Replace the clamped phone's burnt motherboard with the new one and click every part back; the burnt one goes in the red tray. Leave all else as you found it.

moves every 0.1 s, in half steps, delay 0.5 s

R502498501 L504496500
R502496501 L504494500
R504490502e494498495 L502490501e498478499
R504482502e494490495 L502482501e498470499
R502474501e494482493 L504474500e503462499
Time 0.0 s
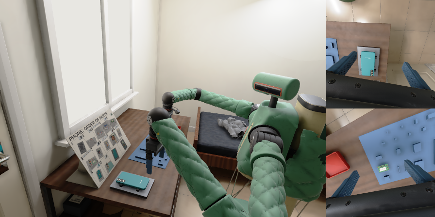C521 R515646540500600500460500409110e586608643 L501625409500600500460500408110e575622321

R503470499e494476493 L504470500e503458499
R503462499e494468495 L504462502e500452500
R502458501e494466495 L504456502e500446500
R502450501e494460493 L504450500e502436501
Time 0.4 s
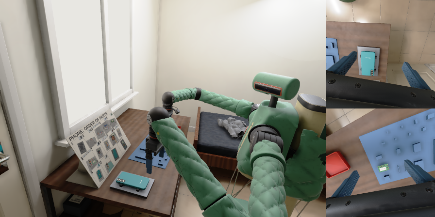C521 R515645540500600500460500409110e586608643 L500624409500600500460500409110e575622321

R504446502e494458493 L504446500e503432499
R504440502e494454493 L504440502e500428500
R504444502e494456493 L502444501e500432500
R502454501e494462493 L503454499e502442501
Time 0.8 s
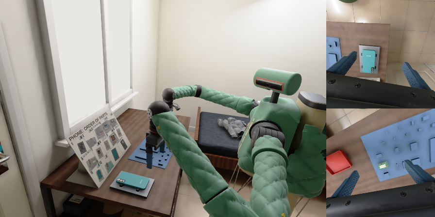C521 R515638540500600500460500409110e586601643 L501617409500600500460500409110e575615321

R502458501e493464492 L504458500e500446500
R502458501e494464495 L504456502e500446500
R504456502e494464495 L504456502e500444500
R504454502e494462493 L504452500e502440501
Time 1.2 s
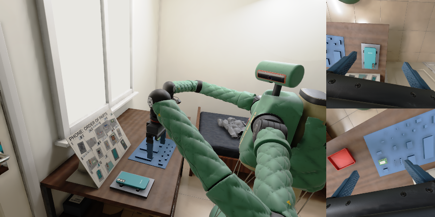C521 R515626540500600500460500409110e586591643 L501605409500600500460500409110e575604321

R504454500e493462492 L504452500e501440498
R503456499e493466492 L504456502e501442498
R502460501e493468492 L504460502e501446498
R504462502e494468495 L504462500e503448499
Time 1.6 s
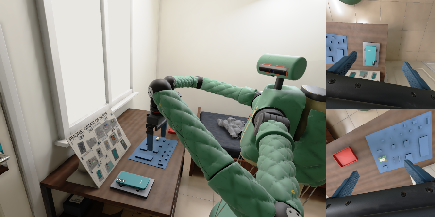C521 R515617540500600500460500409110e586581643 L500597409500600500460500409110e575595321

R504458502e494464495 L504458500e503444499
R502454501e493462492 L504454500e503438499
R504454502e493464492 L504454500e500440500
R504456502e493464492 L504456502e500442500
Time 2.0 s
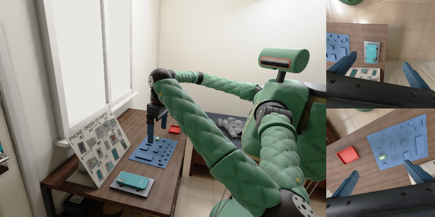C521 R515608540500600500460500409110e586572643 L500587409500600500460500409110e575585321

R502454501e493460492 L504452502e500438500
R502454501e493460492 L504452502e501436498
R504456500e493464492 L504456500e501440498
R504462502e493470492 L504462500e501446498
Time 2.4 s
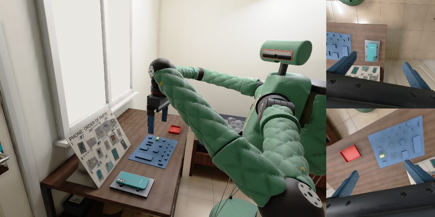C521 R515599540500600500460500409110e586563643 L501579408500600500460500409110e575577321

R504466502e493474492 L504466500e500452500
R504466502e493474492 L504464502e500450500
R504458502e493468492 L504458502e501442498
R504462502e493470492 L504462500e501446498
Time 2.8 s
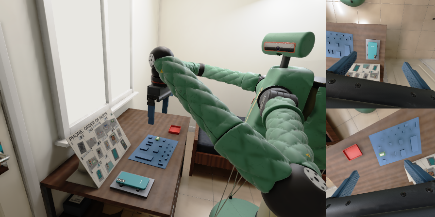C521 R515590540500600500460500409110e587554643 L500569409500600500460500409110e575567321

R504468500e493476492 L506468501e503450499
R503462499e491470491 L504462500e501444498
R502458501e493466492 L504458502e500440500
R504458502e493466492 L504458502e500442500
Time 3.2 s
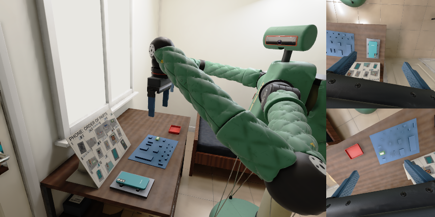C521 R515582540500600500460500409110e587546643 L500562409500600500460500409110e575560321

R504456502e493464492 L504456500e500440500
R504458502e493464492 L506456501e501440498
R504464502e493470492 L506462501e503442497
R504460502e491470491 L504460500e501440498
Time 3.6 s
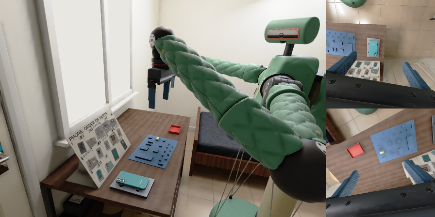C521 R515574540500600500460500409110e587539643 L500554408500600500460500409110e575552321

R504460500e491466491 L504460502e500442500
R504466500e493466492 L504464502e500448500
R502470501e493472492 L504470500e500454500
R502476501e493484492 L506478501e500462500
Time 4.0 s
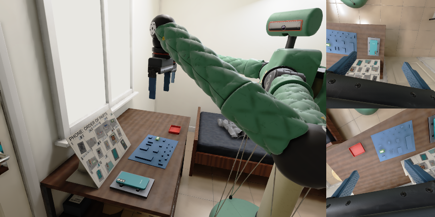C521 R515566540500600500460500409110e587530643 L501545409500600500460500409110e575544321

R504484502e493492492 L504484502
Re493498492
hold
hold
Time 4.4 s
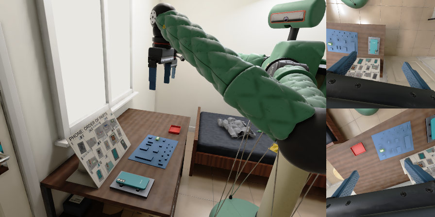C521 R515558540500600500460500409110e587521643 L500538408500600500460500408110e575536321

L506494501
hold
E499501
E484513
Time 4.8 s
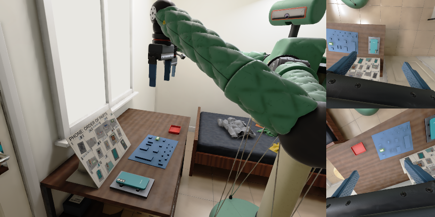C521 R515556540500600500460500409110e587518643 L500536409500600500460500409110e575533322

E455535
E421560
E395580
E386587
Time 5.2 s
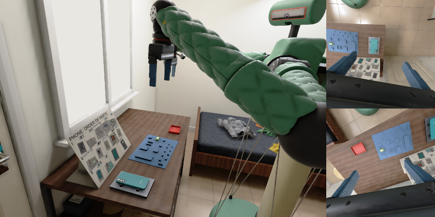C521 R515556540500600500460500409110e587518643 L500535409500600500460500409110e575533322

E396580
E425557
hold
hold
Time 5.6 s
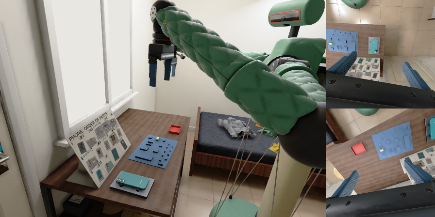C521 R515556540500600500460500409110e587518643 L500535409500600500460500409110e575533322

hold
hold
hold
hold
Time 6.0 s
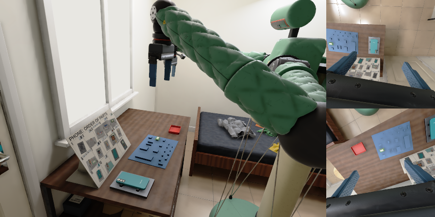C521 R515556540500600500460500409110e587518643 L500535409500600500460500409110e575533322

hold
L497504507500498500486
L487514515
L482532521500498500500
L481550523
L479570524500498502500
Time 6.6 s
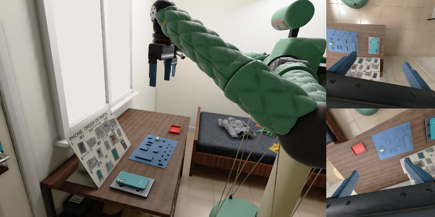C521 R515556540500600500460500409110e587518643 L500535409500600500460500409110e575533322

L478584522500496502500
L480590521
L482590521500498502500e483420516
L484592518500498502500e476424522
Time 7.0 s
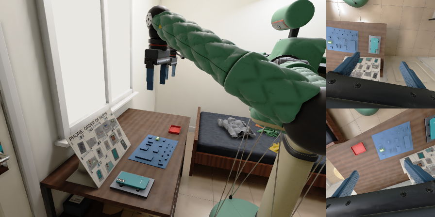C521 R515556540500600500460500409110e587518643 L496541412501600500461500408096e575526321

L484592518500498502500e470424528
L486590518500496502500e458428539
L486592518e452434542
L485594516502498500500e447448545
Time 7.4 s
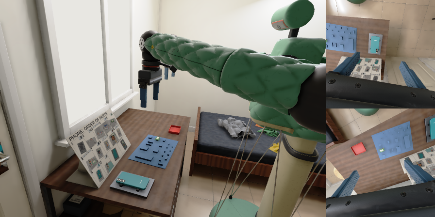C521 R515556540500600500460500409110e587518643 L491561417500600500463500407096e574517322

L485594516502498500500e440460551
L485594516500498502500
L485592516500498502500
L487592515500496502500
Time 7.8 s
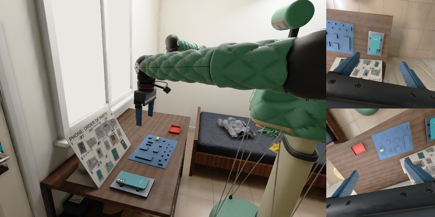C521 R515556540500600500460500409110e587518643 L486582421500600499465499406096e569504326

L488594517
L490594517500498502500
L487596515
L487594515502498501500
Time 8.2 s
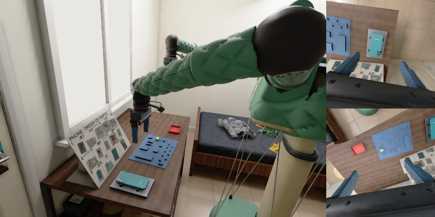C521 R515556540500600500460500409110e587518643 L482603424500600499466500406096e559496335

L489594515502496500500e427518581
L489592513e423518592
L489590515500498502500e425516600
L492570510e439516589
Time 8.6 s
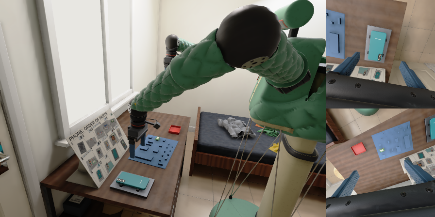C521 R515556540500600500460500409110e587518643 L478625427500600499469499405096e546494347

L496548507500498502500e455518568
L497536507e457510572
L501536506e446490611
L504530507500500498500e440476648
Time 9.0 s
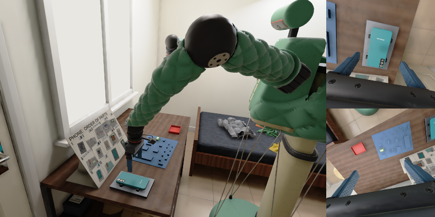C521 R515556540500600500460500409110e587518643 L475647430501600500470500404096e532497362

L497518507498498500500e448474660
L492506500499498504500e468486615
Le487508540
hold
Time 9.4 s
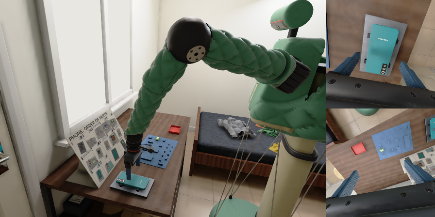C521 R515556540500600500459500409110e587518643 L473659432500600500472500404096e522497377

hold
hold
L503496503498500500500
hold
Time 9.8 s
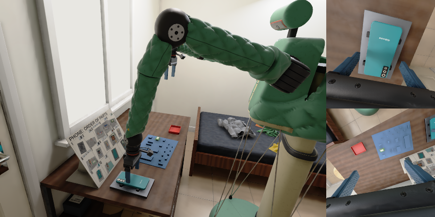C521 R514556541500600500460500409110e587518643 L472663432499600500473500404096e512488408

hold
hold
L503494497
L503492493
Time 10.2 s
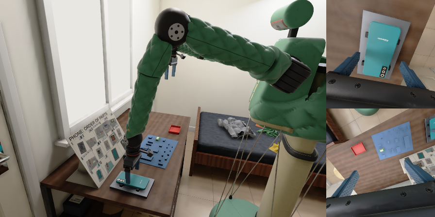C521 R515556539500600500460500409110e586518643 L472663432499600500473500404096e512488408

L502488489e503518469
L501484485
L501480479498498499500
L503478477
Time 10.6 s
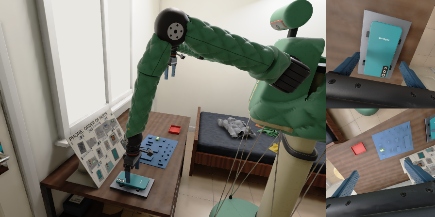C521 R515556540500600500459500409110e587518643 L472663432499600499473499404096e511488410

L502476475e512510454
L503472469498498500500e515512443
L503470462
L503468460500498498500
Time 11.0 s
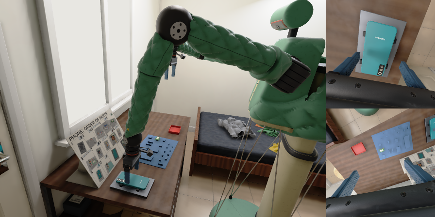C521 R515556540500600500460500409110e586518643 L472660429499600499473499404096e513487405

L507470459499498496500e522512437
L509468459498498499500e524512437
L509468459498498499500e526514436
L512468456498498499500e531516431
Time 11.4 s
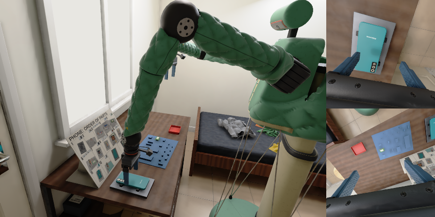C521 R515556540500600500460500409110e587518643 L472655423500600498474498403096e517484397

L514468454498498499500e533520431
L514470456498498499500e535524430
L517472457500498498500e537528430
L520474456500498498500e539532431
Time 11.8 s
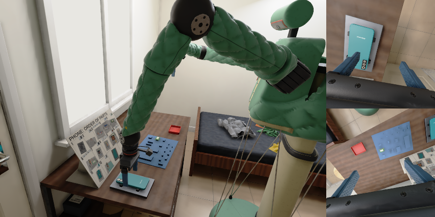C521 R515556540500600500460500409110e587518643 L473649413501600497476498403096e523482383

L521476458e540534435
L522478464500498498500e541540437
L523480468e543546436
L524484470500500498500e543552438
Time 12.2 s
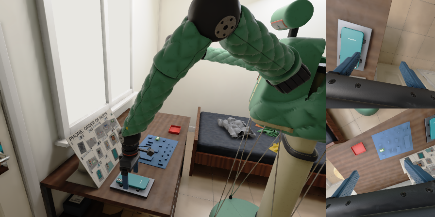C521 R515556540500600500460500409110e587518643 L475643403503600496477497403096e533482367

L525488474e540554445
L526490478500500498500e538556452
L524492482e537556456
L523494486e534560461
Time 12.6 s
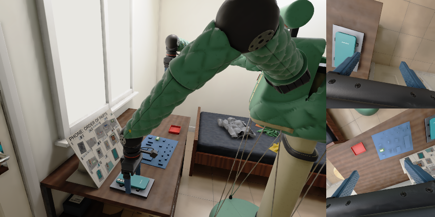C521 R515556540500600500460500409110e587518643 L479639394504600497478498402096e545487350

L524494490e530554468
L525496494e523556476
L523496501500502500500e524556478
L522498505e526570478
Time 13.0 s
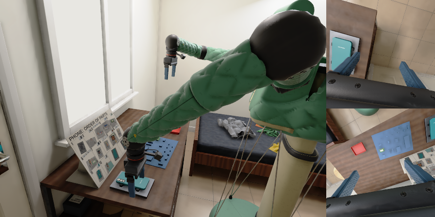C521 R515556540500600500460500409110e587518643 L484638389506600497478498402096e558497335

L519500510500502500500e531586474
L515500513e533600476
L518502514502502500500e534606478
L516498517502502501500e535600483
